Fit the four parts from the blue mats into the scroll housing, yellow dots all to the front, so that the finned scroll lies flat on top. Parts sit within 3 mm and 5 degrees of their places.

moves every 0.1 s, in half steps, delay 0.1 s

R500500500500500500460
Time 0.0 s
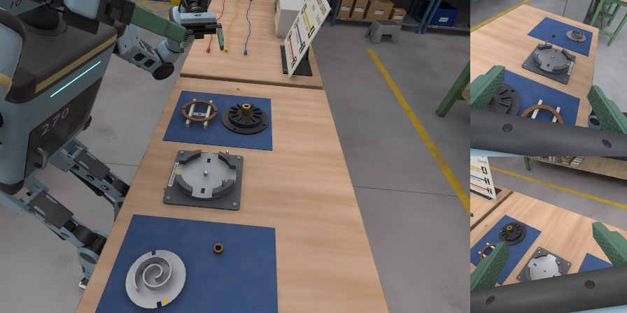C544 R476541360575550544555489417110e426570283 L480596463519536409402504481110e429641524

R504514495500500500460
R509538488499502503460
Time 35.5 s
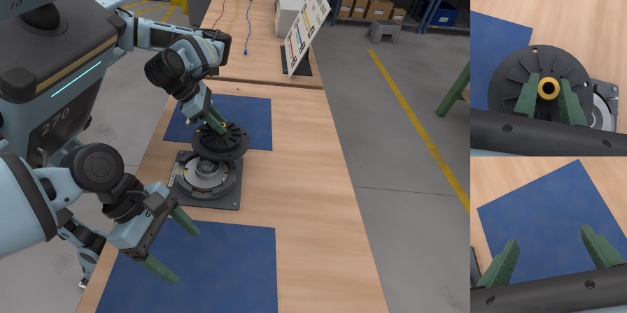C544 R485622309559579481470500405082e397568267 L498625402565576501500500400026e488600476

L468496431499464498500e499412386
L468496435499466498500e487432389
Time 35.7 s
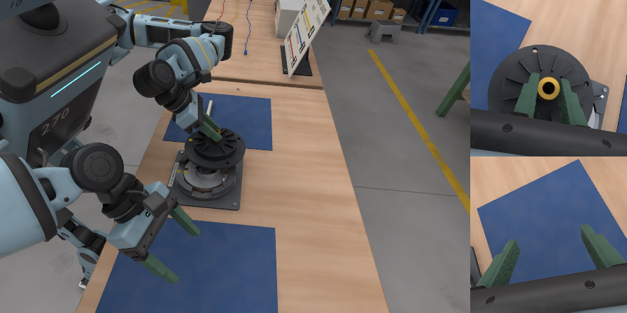C544 R485622309559578481470500405082e397568267 L494625394565575509514500401026e490589463

L474496448500474500500e484446419
L481498465498482501500e485466444
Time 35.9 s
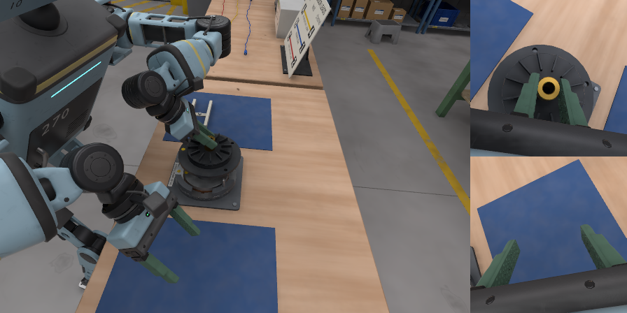C544 R485622309559579481470500405082e397568267 L491625388564575517526500403026e488581451

L491494482497490499500e490472471
L494500494e494482485
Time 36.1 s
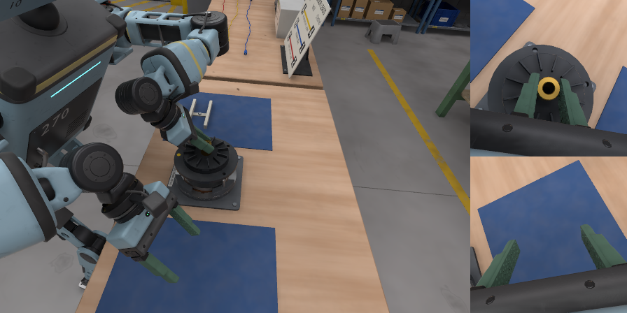C544 R485622309559579481470500405082e397568267 L490625384562576521532500405026e486577444

Le497480499
hold
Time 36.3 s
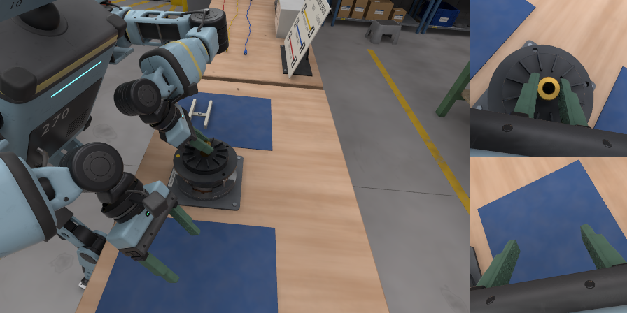C544 R485622309559578481470500405082e397568267 L490625384562575521532500405026e486575443

L500496500
hold
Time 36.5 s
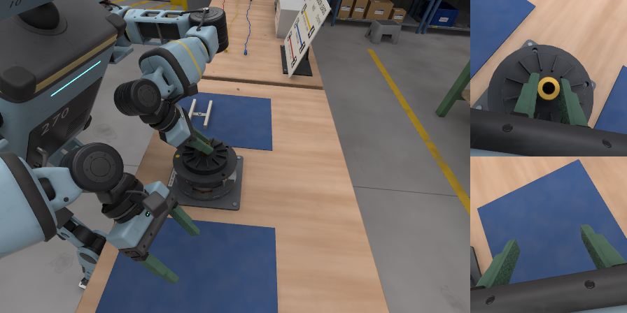C544 R485622309559578481470500405082e397567267 L490625384562575521532500405026e486574443

hold
L500506500
L500516500502502499500e499492498
